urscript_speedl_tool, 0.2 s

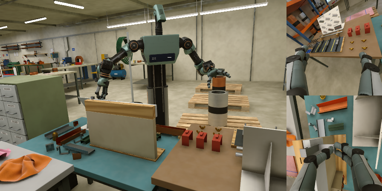R -319 307 1286, -29 95 -12, 48 25 84, 0, tips 0 -8 146, 12 8 147, -12 9 147. L 516 248 1343, 3 39 -92, -83 52 20, 126, tips 0 75 145, 12 -74 147, -12 -74 147. Base. Camera 614, -1 23 97, 100 6 0

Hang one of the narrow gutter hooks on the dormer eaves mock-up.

speedl(in_tool([-0.001, 0.002, 0.018, -0.07, 0.01, -0.02]), a=5) # right
rq_move(255) # right
set_thumb([0.000, 0.000, 0.000]) # right
set_index([0.000, 0.000, 0.000]) # right
set_middle([0.000, 0.000, 0.000]) # right
speedl(in_tool([0.000, 0.000, 0.000, 0.00, 0.00, 0.00]), a=5) # left
rq_move(0) # left
set_thumb([0.000, 0.000, 0.000]) # left
set_index([0.000, 0.000, 0.000]) # left
set_middle([0.000, 0.000, 0.000]) # left
set_base([0.000, 0.000, 0.00])
